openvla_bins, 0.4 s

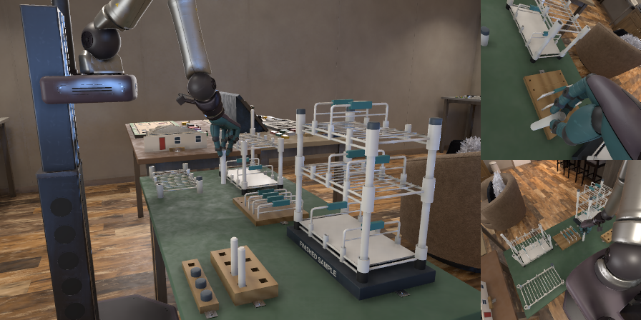R -55 -26 1169, 2 97 23, 54 -20 82, 7, tips 15 34 124, 24 55 126, 6 57 126, -10 43 56, -22 42 50. Base. Camera 481, -1 -97 -23

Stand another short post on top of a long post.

123 94 197 127 91 119 0 128 128 128 128 128 128 128 128 128 128 128 128 128 128 128 128 128 128
